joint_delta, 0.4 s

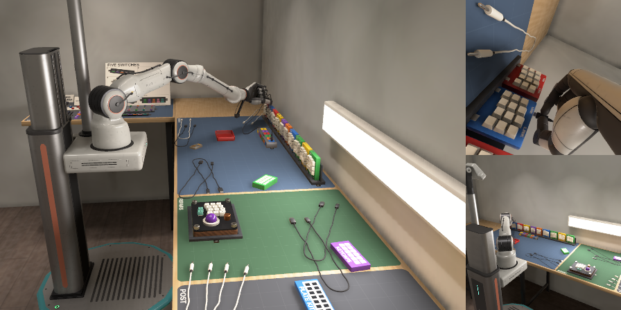R joints -41 70 48 10 -23 -78, 855 614 128, 97 2 -23, -2 100 4, 0, tips 25 54 155, 26 80 157, 9 64 89, -14 61 79, -31 60 72. Torso joints 498. Base. Camera 353 -1647 659, 12 93 -35, 99 -12 1

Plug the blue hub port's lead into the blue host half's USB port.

R505494508454503574500t501508496i502492496m500500500r500500500l500500500 B500500500
